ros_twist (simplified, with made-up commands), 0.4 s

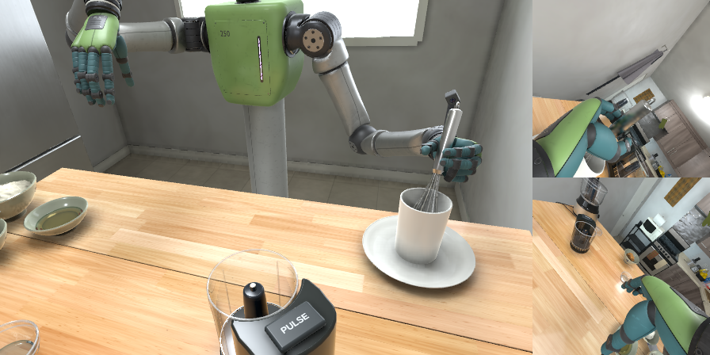R 588 0 313, 0 0 -100, 90 43 0, 96, tips 15 -12 123, 21 106 124, 4 106 125, -13 107 122, -28 104 102. L 456 576 203, 84 -49 23, -49 -87 -9, 23, tips 16 -29 123, 24 -67 125, 6 -67 124, -10 -43 57, -22 -41 51. Camera 1043 566 484, -75 -42 -51, -45 89 -7

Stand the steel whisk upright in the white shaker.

right_twist: {linear: {x: 0.000, y: 0.000, z: 0.000}, angular: {x: 0.00, y: 0.00, z: 0.00}}
right_gripper: {position: 0.096}
right_thumb: {thumb_x: 0.000, thumb_y: 0.000, thumb_z: 0.000}
right_index: {index_x: 0.000, index_y: 0.000, index_z: 0.000}
right_middle: {middle_x: 0.000, middle_y: 0.000, middle_z: 0.000}
right_ring: {ring_x: 0.000, ring_y: 0.000, ring_z: 0.000}
right_little: {little_x: 0.000, little_y: 0.000, little_z: 0.000}
left_twist: {linear: {x: -0.047, y: 0.002, z: -0.005}, angular: {x: 0.00, y: 0.00, z: 0.00}}
left_gripper: {position: 0.064}
left_thumb: {thumb_x: -0.002, thumb_y: 0.055, thumb_z: 0.003}
left_index: {index_x: 0.000, index_y: -0.053, index_z: 0.003}
left_middle: {middle_x: 0.000, middle_y: -0.053, middle_z: 0.003}
left_ring: {ring_x: 0.000, ring_y: 0.008, ring_z: 0.015}
left_little: {little_x: 0.001, little_y: 0.002, little_z: 0.008}
